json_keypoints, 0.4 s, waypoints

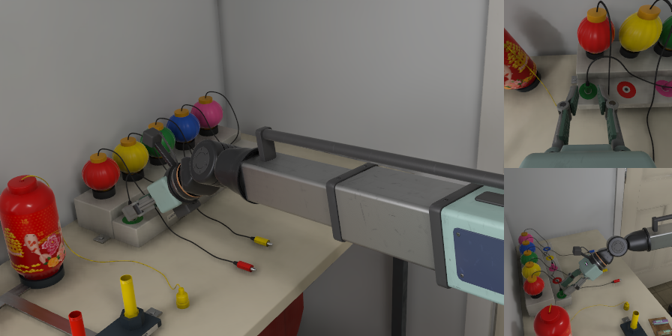R 977 -212 72, 83 0 -56, 0 -100 0, 33. Camera 93 625 733, 54 -71 -45, -81 -58 -6
{"arm": {"points": [877.5, -212.3, 138.5, 977.1, -185.8, 71.6, 977.2, -238.5, 71.6]}}

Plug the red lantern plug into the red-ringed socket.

{"arm": {"points": [856.0, -216.1, 213.7, 916.1, -189.0, 110.1, 916.3, -241.6, 109.8]}}
